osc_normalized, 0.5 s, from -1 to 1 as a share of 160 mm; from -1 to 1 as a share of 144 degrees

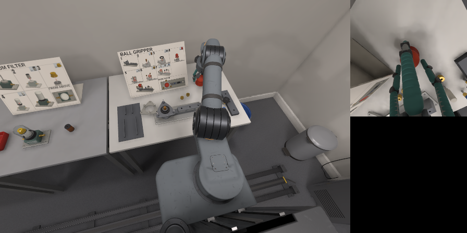R 750 -213 42, 23 -7 -97, -1 -100 7, 80. Camera 7 153 843, 51 -12 -85, -23 -97 0

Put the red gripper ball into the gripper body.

[-0.004, 0.001, 0.003, 0.000, 0.000, 0.000, 0.21]
